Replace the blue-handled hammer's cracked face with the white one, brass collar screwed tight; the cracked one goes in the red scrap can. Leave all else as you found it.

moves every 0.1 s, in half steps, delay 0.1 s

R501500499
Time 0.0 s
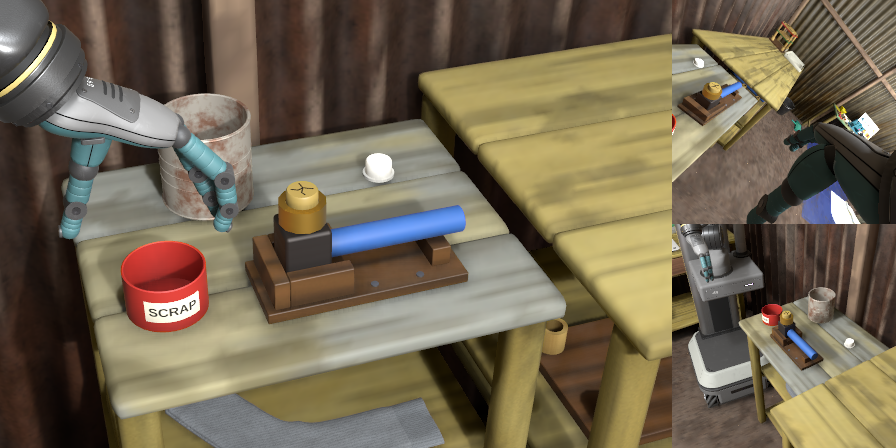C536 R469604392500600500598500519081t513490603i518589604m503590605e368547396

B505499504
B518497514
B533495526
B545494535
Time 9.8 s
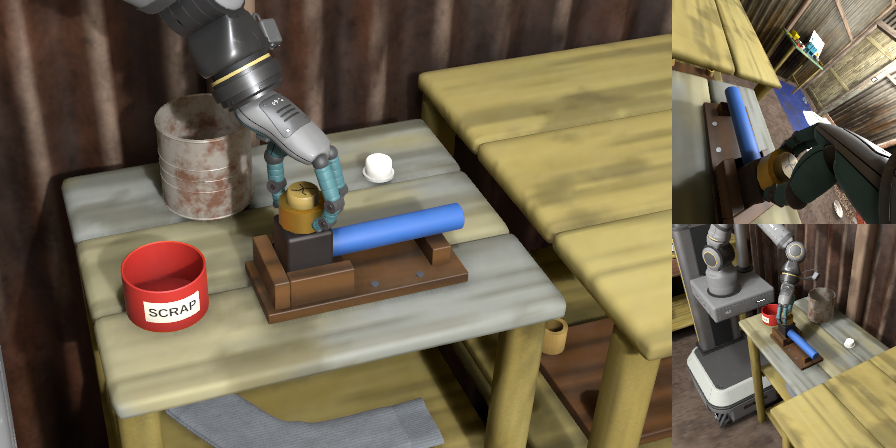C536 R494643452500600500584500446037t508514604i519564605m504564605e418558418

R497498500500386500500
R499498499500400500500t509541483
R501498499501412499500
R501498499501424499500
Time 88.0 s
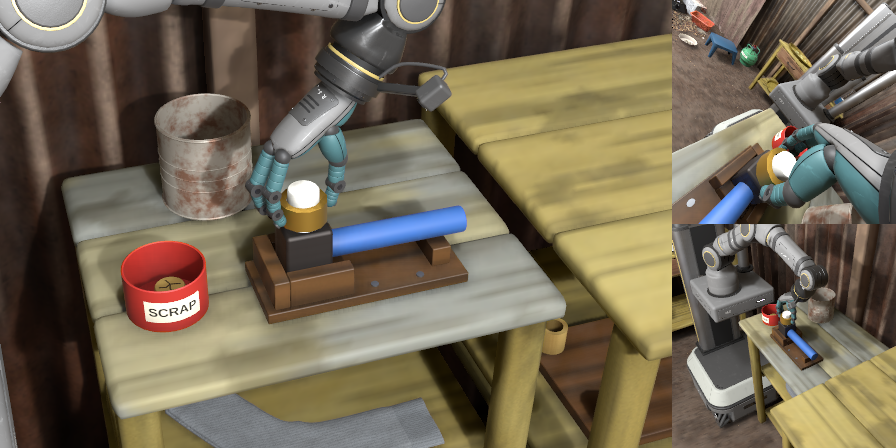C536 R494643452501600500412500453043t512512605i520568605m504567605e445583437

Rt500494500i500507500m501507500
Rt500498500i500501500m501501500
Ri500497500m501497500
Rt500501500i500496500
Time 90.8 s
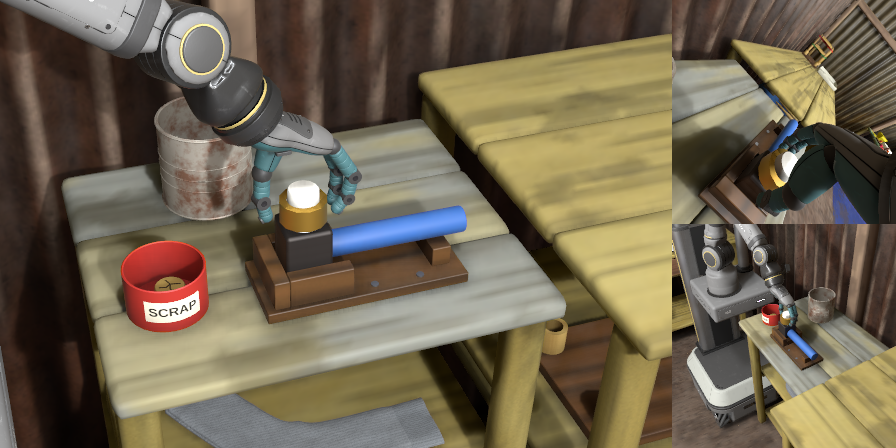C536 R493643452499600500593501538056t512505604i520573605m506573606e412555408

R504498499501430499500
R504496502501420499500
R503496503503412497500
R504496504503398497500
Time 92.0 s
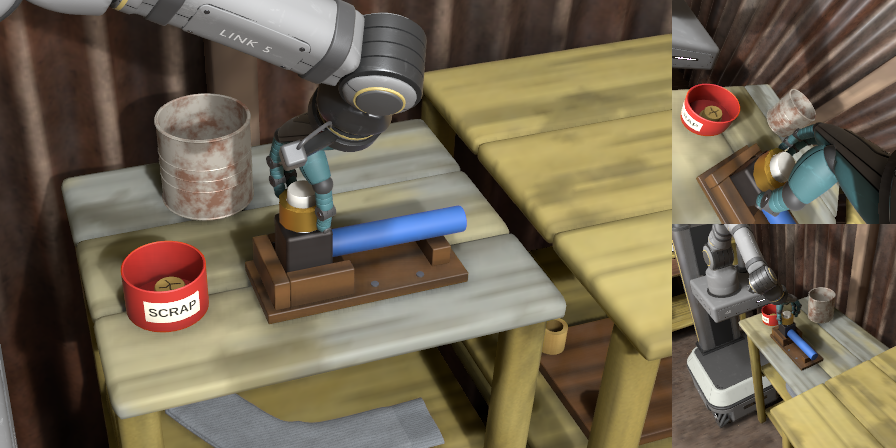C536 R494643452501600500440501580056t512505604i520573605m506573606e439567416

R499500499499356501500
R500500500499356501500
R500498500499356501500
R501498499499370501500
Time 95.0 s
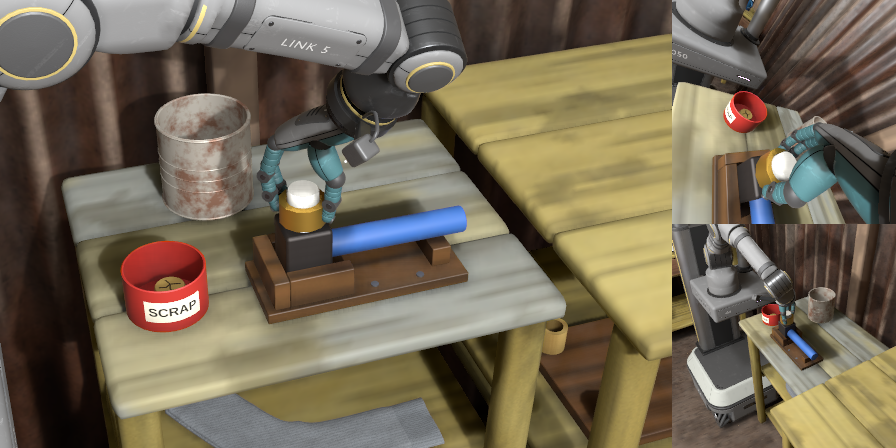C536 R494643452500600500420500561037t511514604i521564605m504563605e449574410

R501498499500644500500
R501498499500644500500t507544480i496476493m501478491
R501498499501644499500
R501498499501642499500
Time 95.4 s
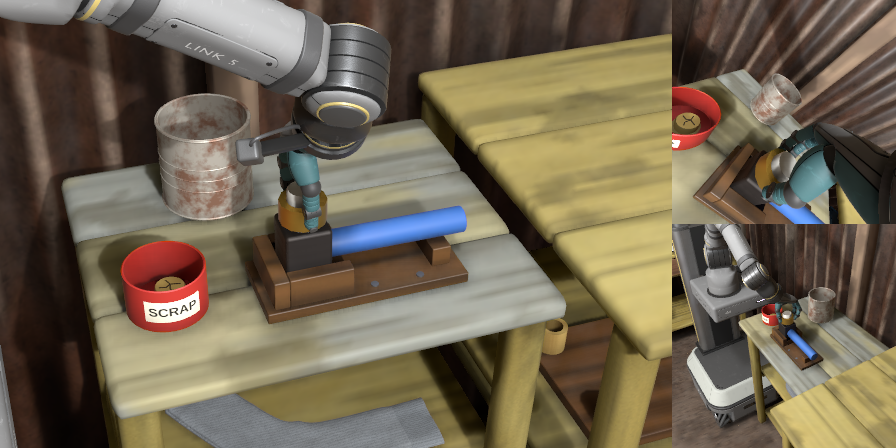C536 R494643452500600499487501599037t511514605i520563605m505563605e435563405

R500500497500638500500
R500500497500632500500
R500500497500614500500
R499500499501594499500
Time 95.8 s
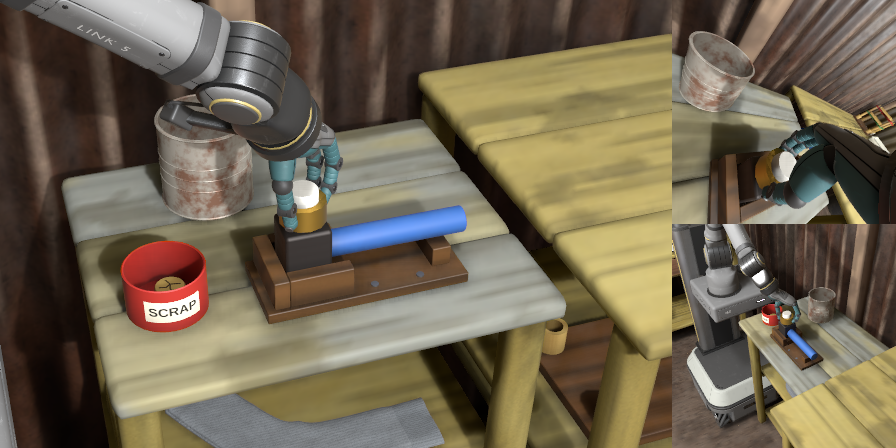C536 R494643452499600499558501581037t511514604i520564605m506563605e420557406

R500500500501576499500
R500500503501566499500
R500500503501562499500t508544480
R501500504499564499500
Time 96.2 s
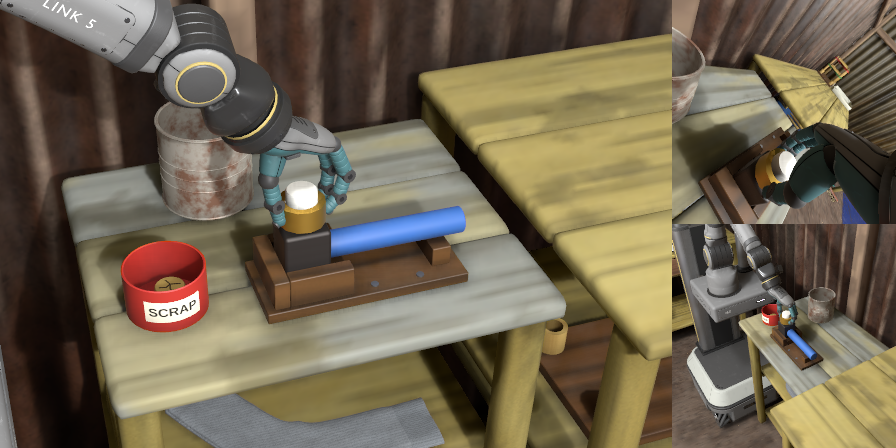C536 R494643451499600500587501549037t511514604i520564605m506563605e413555407

R503500503499566499500
R503498503499568499500
R504498502497576497500
R504498502497596497500
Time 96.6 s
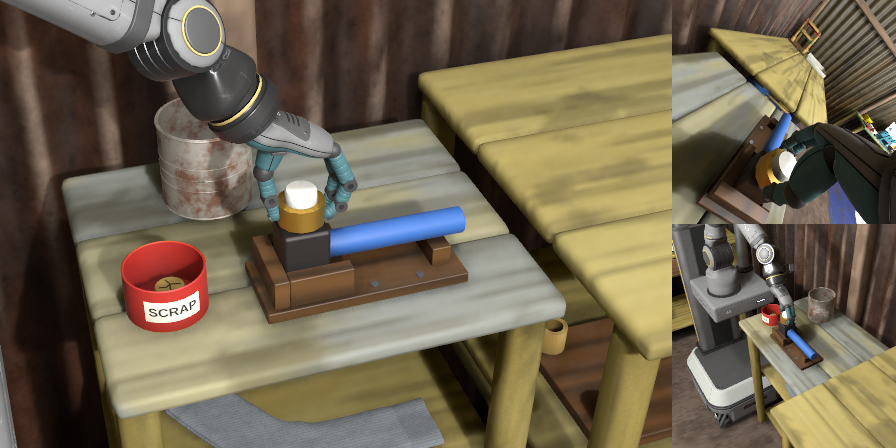C536 R493643451499600501599501515037t510514604i520564605m506564605e412555408

R504498502497616497500
R506498503497632497500t509544480
R506498503497640497500
R504498502496644498500
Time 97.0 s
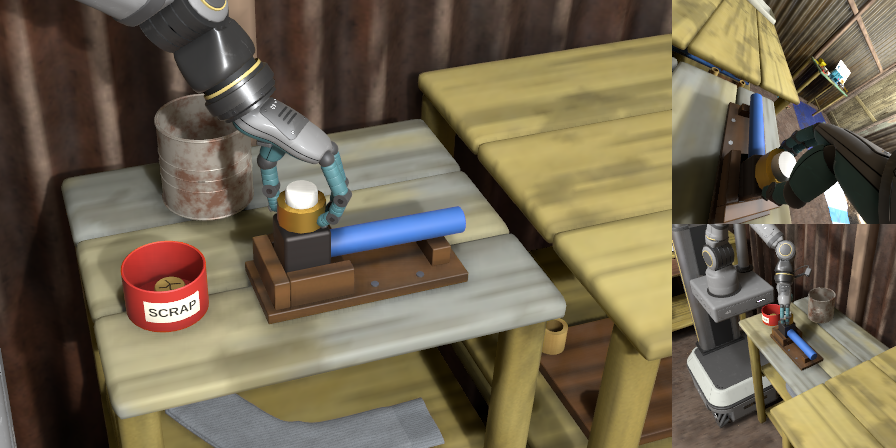C536 R494643451499600501589501454037t511514604i520564605m506563605e417557413

R503498503497644500500
R503498503497644500500
R503498503497644500500
R503498503497644500500
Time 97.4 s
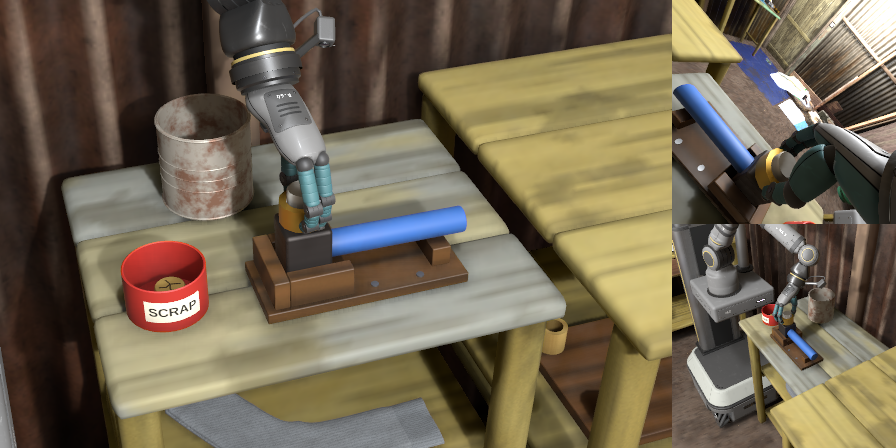C536 R494643452500600501530501405037t511514604i520564605m506563605e429564424

R504498502499640501500
R504498502499628501500
R504498502499610501500
R503498500499592501500
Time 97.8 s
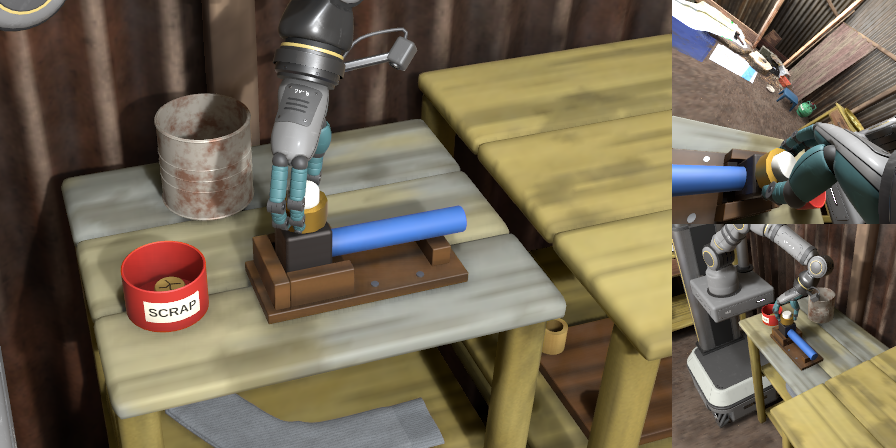C536 R493643452500600501465501406037t511514604i520564605m506564605e440574431

R504498499499578501500
R504500499499564501500t510544480
R504500499499550501500e511520509
R503498500500532500500
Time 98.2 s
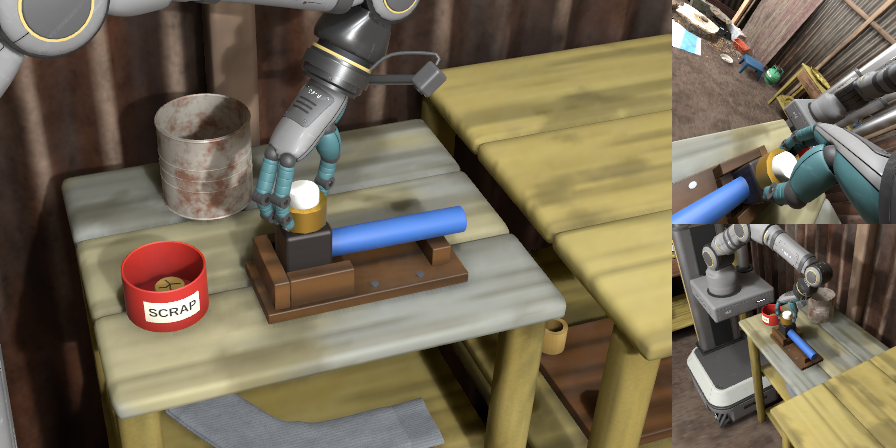C536 R494643452500600500424500435037t510514604i520564605m506564606e446580432

hold
hold
hold
Rt513544480
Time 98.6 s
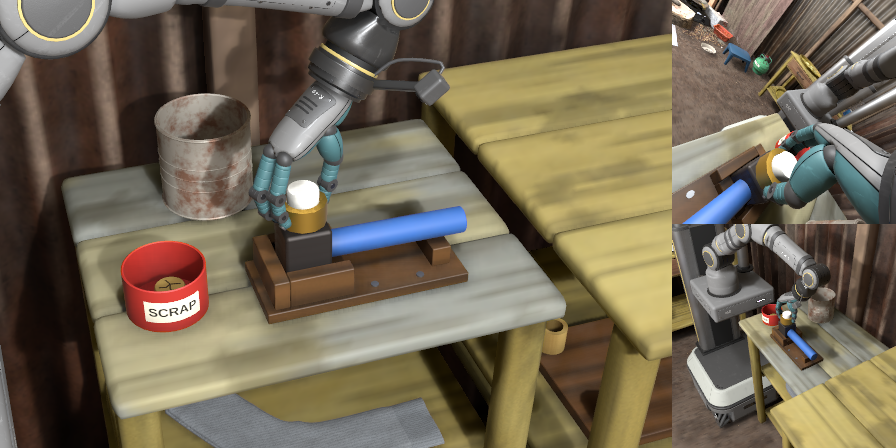C536 R494643452500600500418500443037t509515604i521564605m507564606e446581433

hold
Rt510533489i497483496m498483494
Rt503510499i499495499m499495499
Rt500499500i500501500m500501500
Rt500499500i500501500
Rt501498500i500501500m501501500
Rt501498500i500501500m500501500
Rt502493500i499505500m500505500
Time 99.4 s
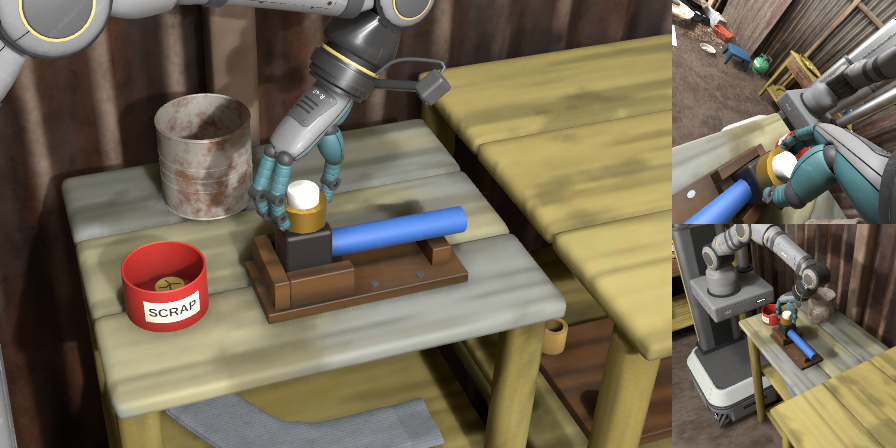C536 R494643452500600500418500443042t509513604i521567605m506567606e446581433

Rt502490499i499512499m499511499
Rt502493500i499510500
Rt502498500i500504500m499503499
Ri500497500m499497500
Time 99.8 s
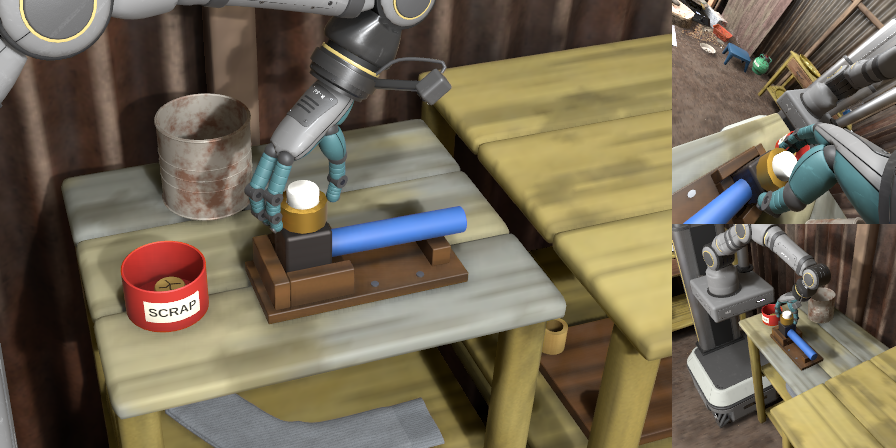C536 R494643452500600500418500443060t511504604i520577605m506577605e446581433

hold
Ri500497500
Rm500499500
R501498499500498500500
R501498499500486500500
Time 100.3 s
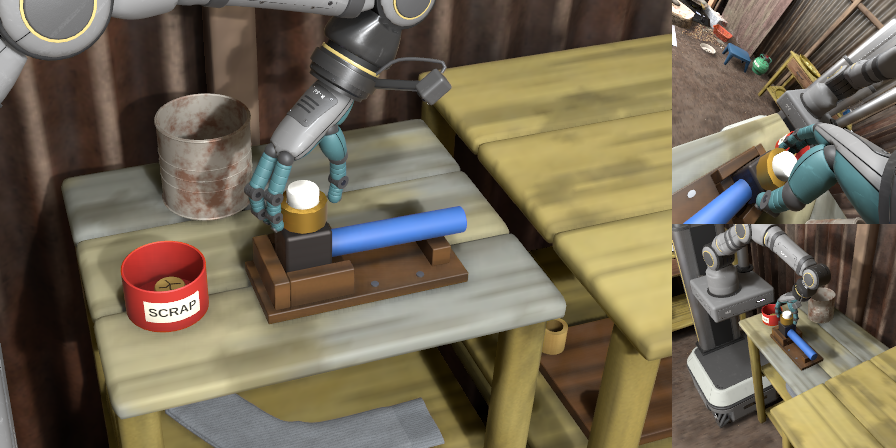C536 R494643452500600500418500443056t512505604i520574605m505574605e446581433

R500500497500466500500
R499500499500428500500
R499500499500392500500
R500498500500366500500
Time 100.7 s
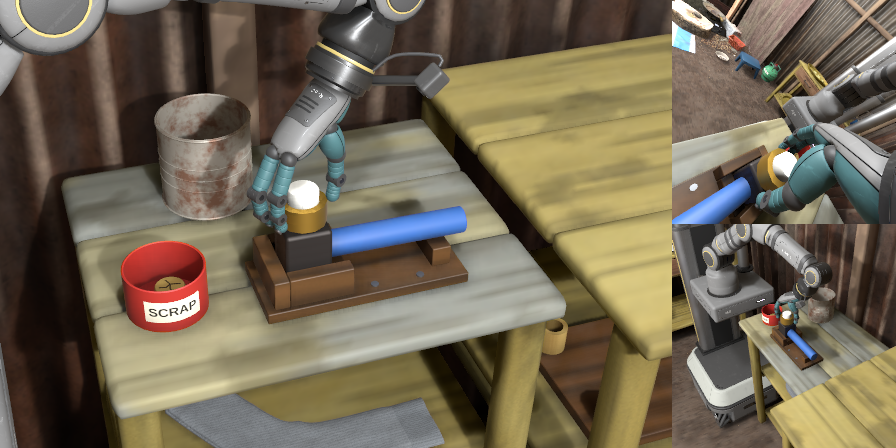C536 R494643452500600500428500431056t512505604i520573605m505574605e445580434

R500498500499354501500
R500498500497350500500
R500498500497352500500
R500498500500372500500
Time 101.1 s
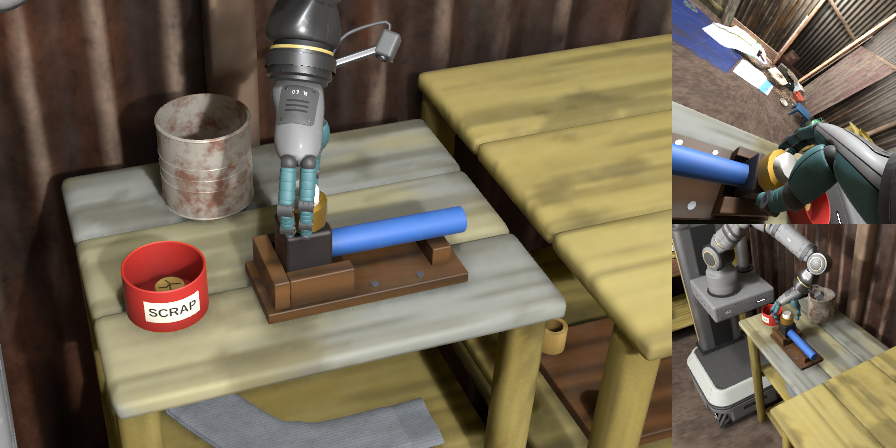C536 R494643452500600500494500400056t512505604i520573605m505574605e434571432

R499498501500400500500
R499500501500438500500
R500500500500468500500
hold
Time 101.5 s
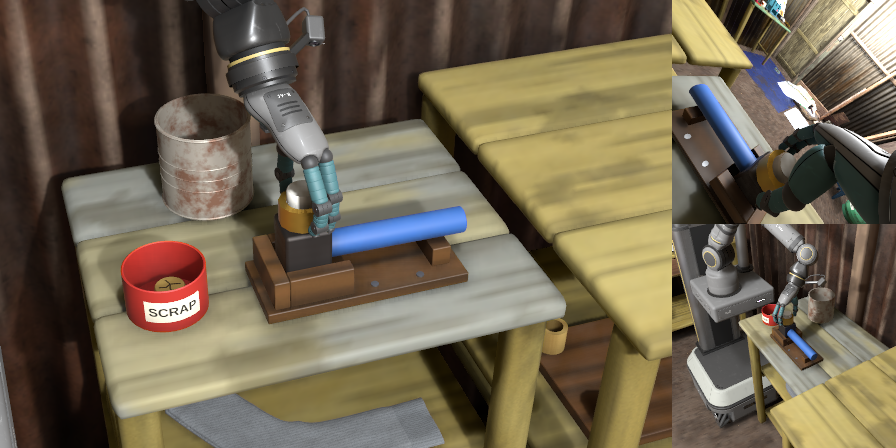C536 R494643452500600500552500415056t512505604i520573605m505574605e425562425

R500500497500496500500
hold
hold
R501498499500494500500t500504500i500497500m500497500
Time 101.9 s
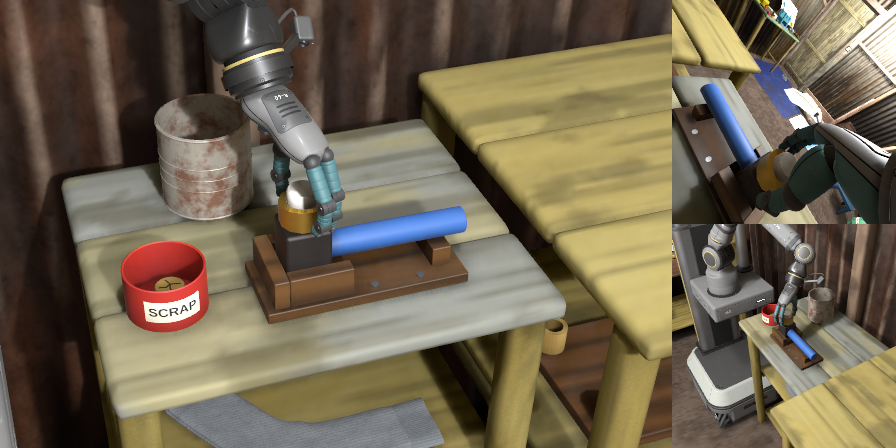C536 R494643452500600500557500418056t512505604i520573605m505574605e424562424

R500498500500490500500t500510500i500491500m500491500
R499500499500490500500t500513500i500488500m500488500
R499500499t500512500i500488500m500488500
Rt500499500i500496500m500496500
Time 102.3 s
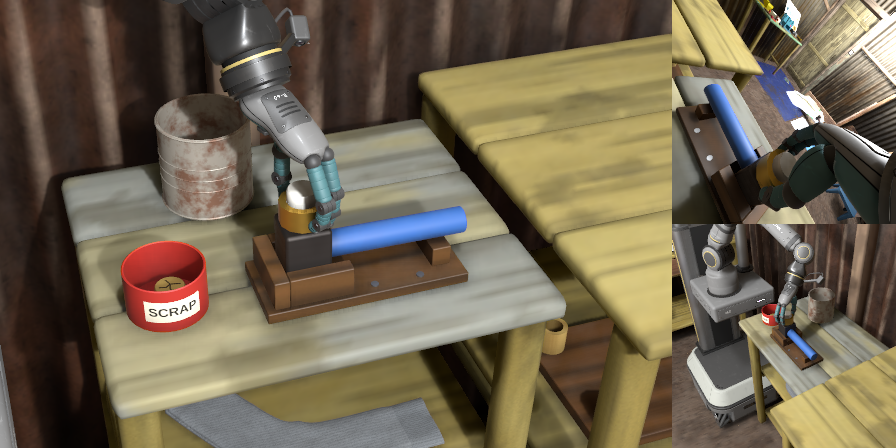C536 R494643452500600500560500420042t512512604i520566605m505566605e424561424

Rt501516497i499493498m500493497
R500500500t503533490i498485496m500486494
R500500500500502500500t505544482i497478494m499480492
R501500499500514500500
R501498499500528500500t505543481i497476493m499478492
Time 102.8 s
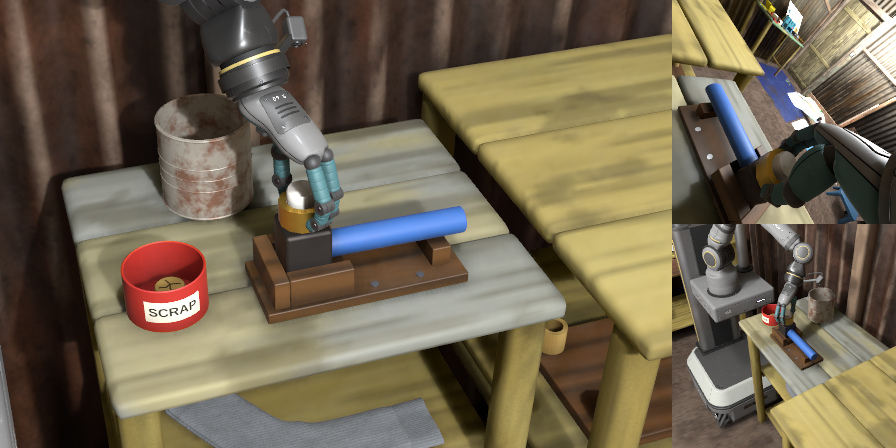C536 R494643452500600500561500421038t513514604i520564605m505564605e423561423

R501500499500544500500i497475493
R501500499500556500500
R501500499500558500500
R499500499500556500500
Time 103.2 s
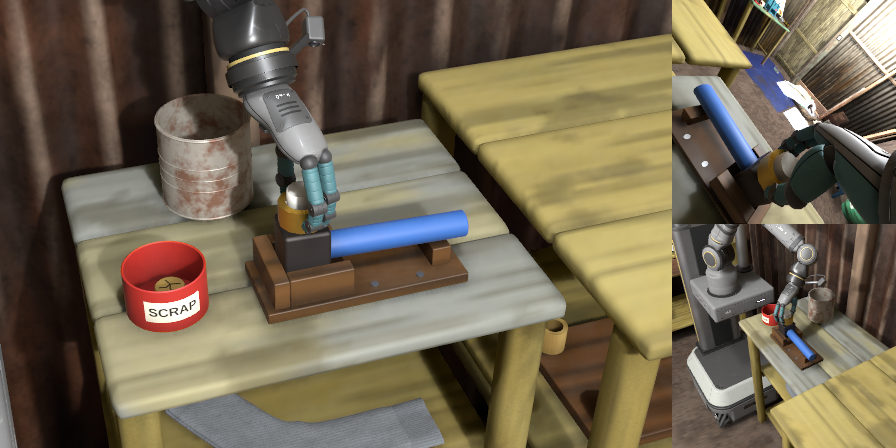C536 R494643452500600500545500411037t507515604i520564605m504565605e426563426

R497498497500548500500t515543481i497477493m500476491
R496498498501540501500
R494498497501528501500t521543481i496479493
hold
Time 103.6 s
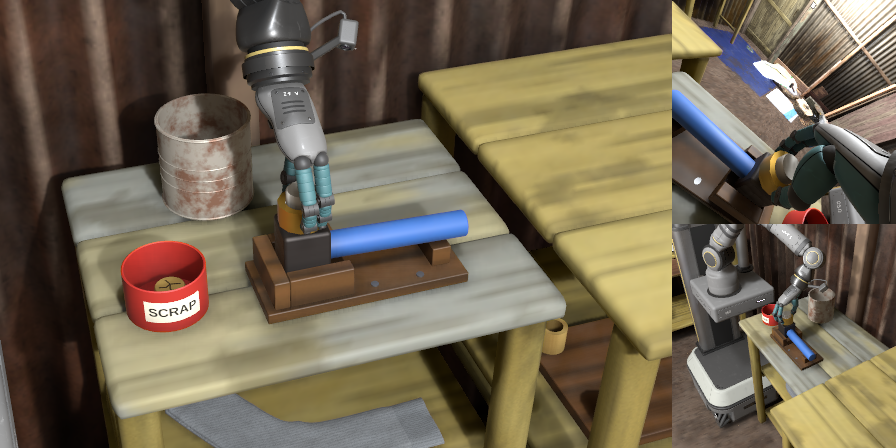C536 R495643452501600500521499402035t499516603i522561605m507565605e430567430

Rt524543480m496475490
Rt526543480i495479493
hold
Rt527544479
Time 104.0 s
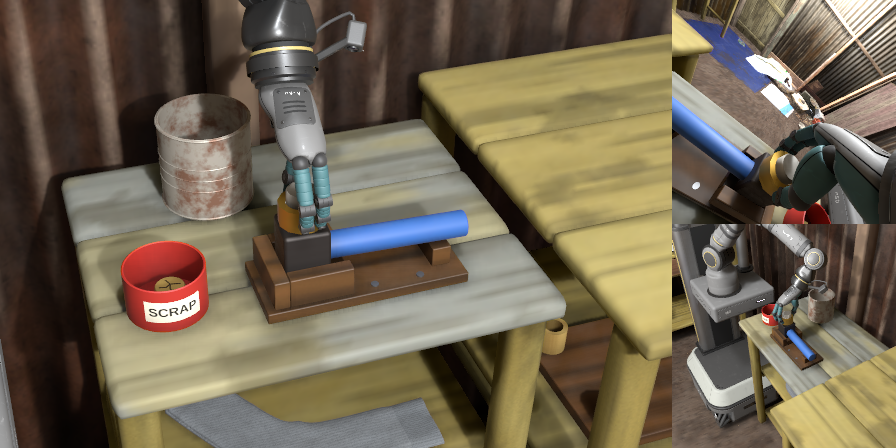C536 R495643452501600500516499401034t499516603i522561605m506565605e431568431

Rt521537487i496484495m498480493
Rt509513499i498494499m499493499
Rt500499500i500501500m500501500
Rt500499500
Rt501498500i499502500m500501500
R497498500t501498500i499502500m500501500
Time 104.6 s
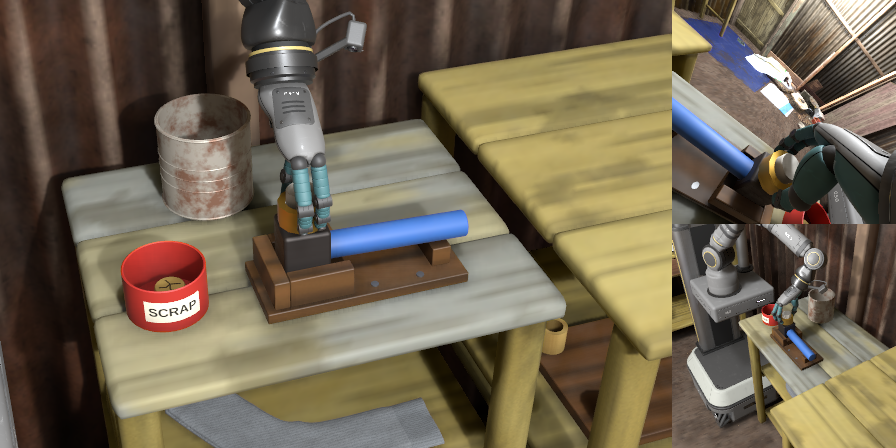C536 R494643452501600500515500401038t498514603i523563605m507568606e431568431

Rt503494500i499505500m500505500
Rt508490501i499511500m499511499
Rt510487501i497517499m499515499
Rt509486501i497518499m499516499
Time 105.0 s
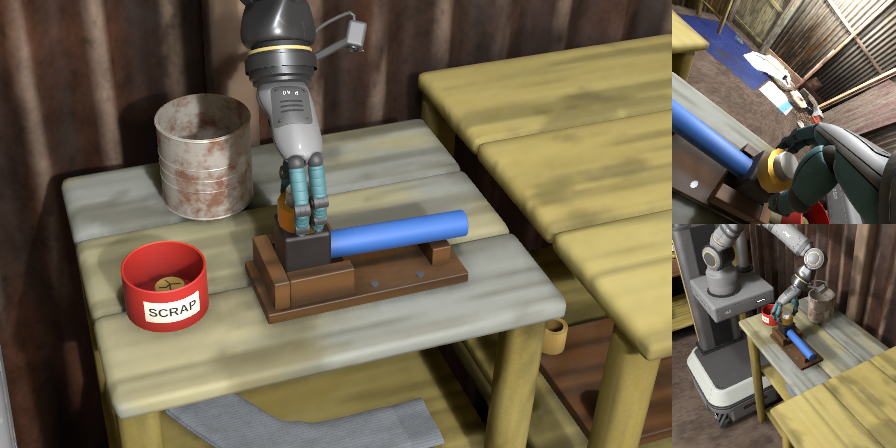C536 R494643452500600500514500401050t502509603i523569605m506573605e431568431

Rt506485500i498514499m499512500
Rt504489499
Rm500502500
hold
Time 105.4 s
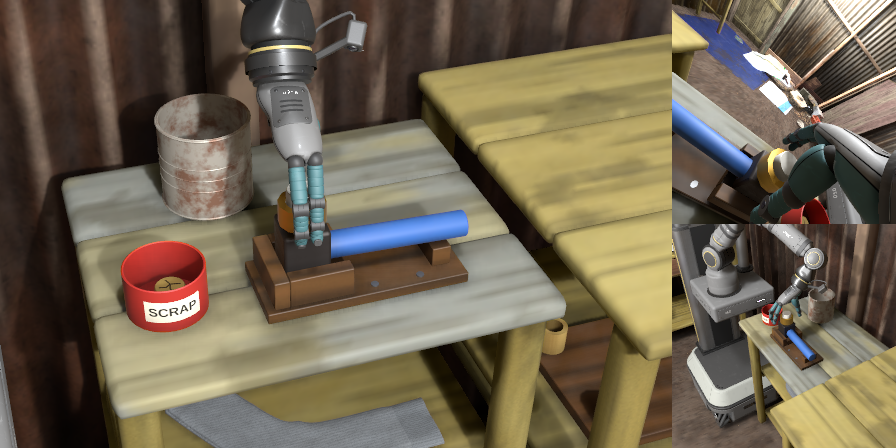C536 R494643452500600500513500401081t510493604i520588604m505589605e431568431

hold
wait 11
R501496499
R501484499500496500500
R500464497500490500500
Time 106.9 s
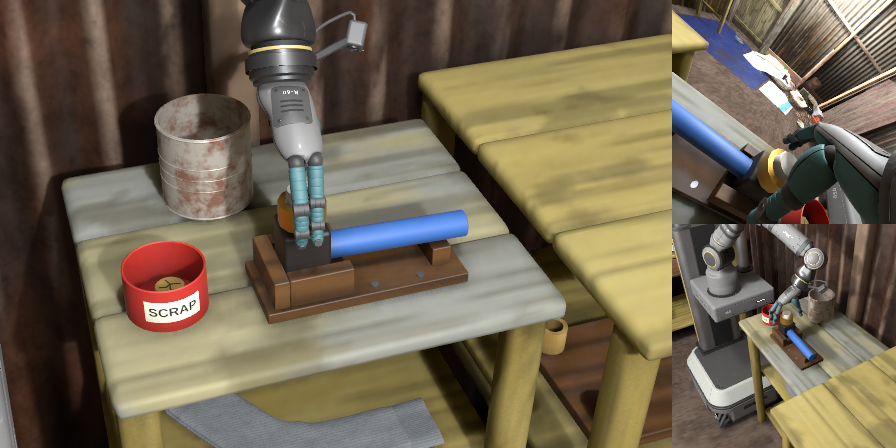C536 R494643452500600500513500401081t512489603i520589604m505589605e431568431

R497436497500478500500
R493414496500470500500
R480410488500460500500
R465418481499456501500
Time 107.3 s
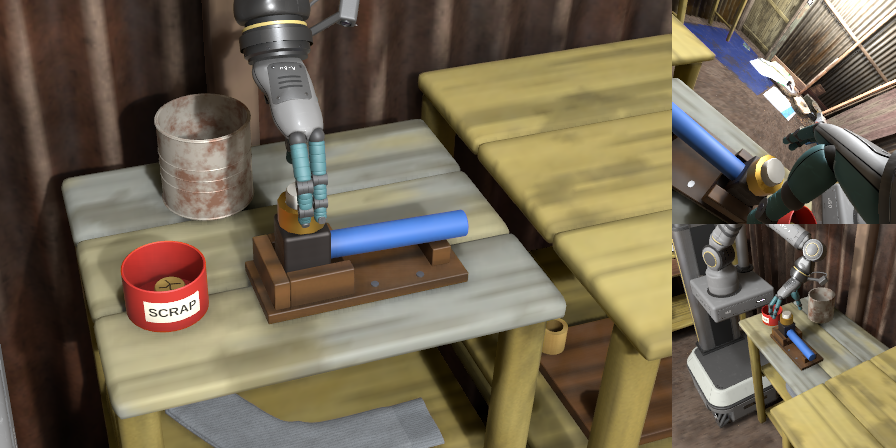C536 R493635452500600500522500403081t512489603i520589604m505589605e428565428

R453430473499452501500
R445436472500450500500
R444442468500450500500
R446446469500454500500
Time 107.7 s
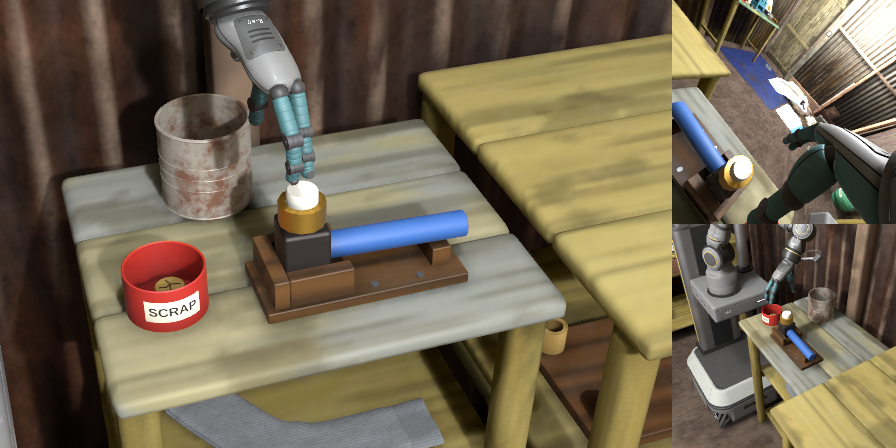C536 R487623448500600500546500411081t512489603i520589604m505589605e417558418

R455458473499462501500
R468468481499472501500
R480480488499482501500
hold
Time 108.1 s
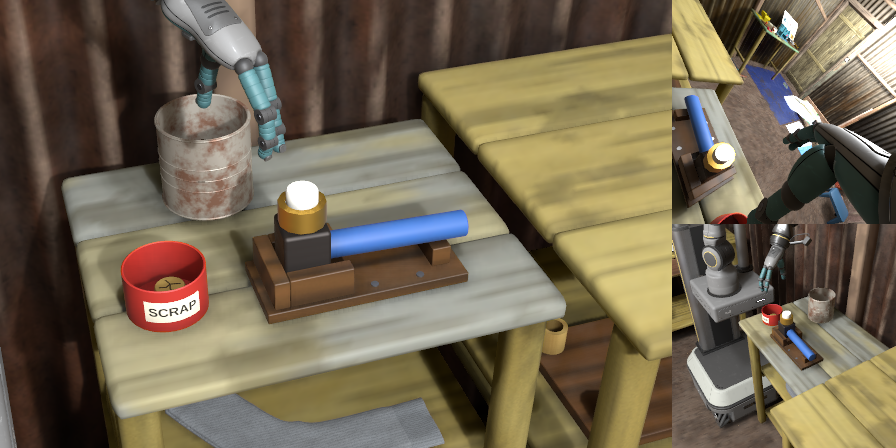C536 R479615444500600500565500424081t512489603i520589604m505589605e407554407

hold
hold
hold
hold
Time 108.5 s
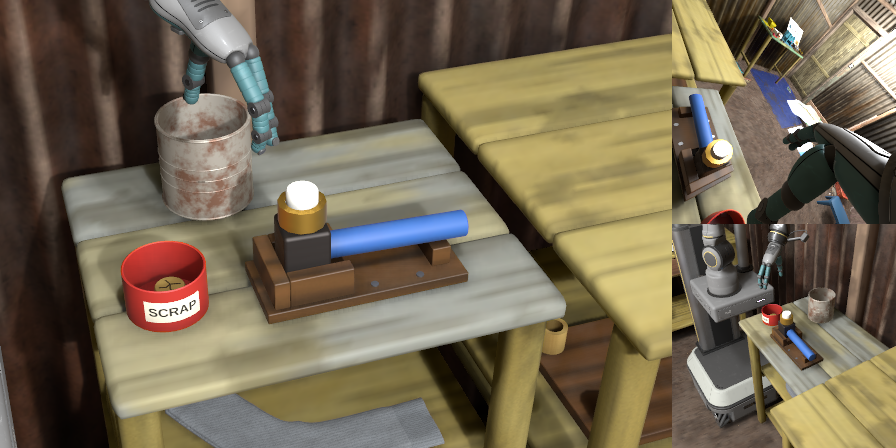C536 R478614443500600500568500427081t512489603i520589604m505589605e405554405

hold
hold
hold
hold
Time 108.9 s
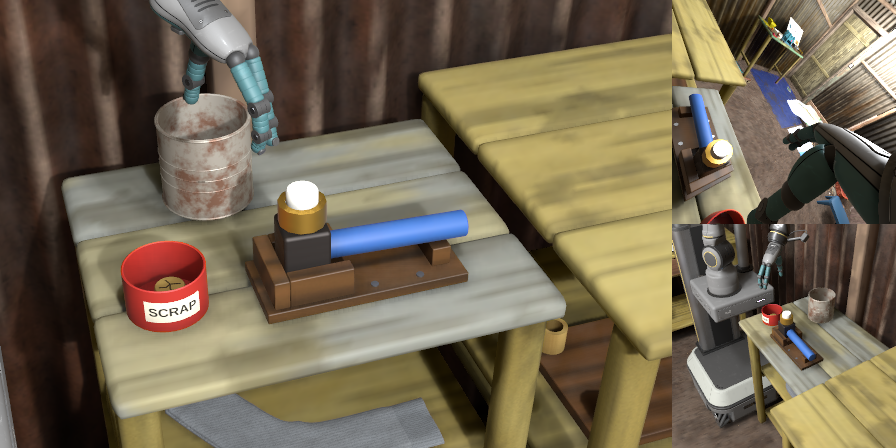C536 R478614443500600500568500427081t512489603i520589604m505589605e405554405

hold
hold
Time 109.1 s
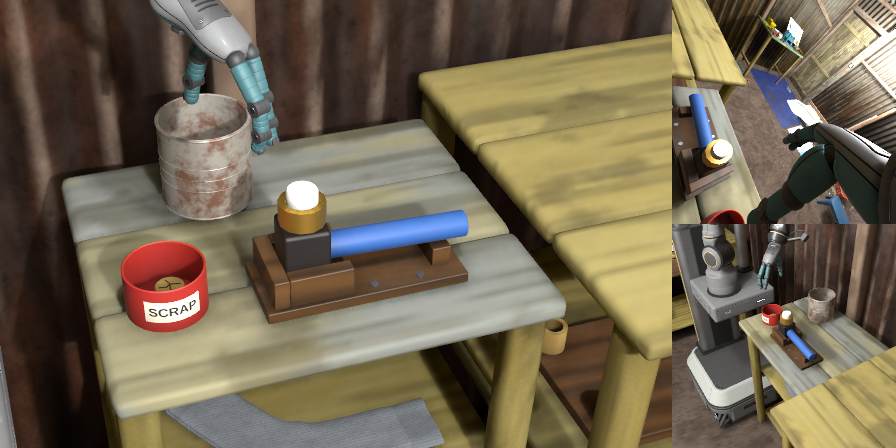C536 R478614443500600500568500427081t512489603i520589604m505589605e405554405

hold
hold
hold
hold
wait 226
done
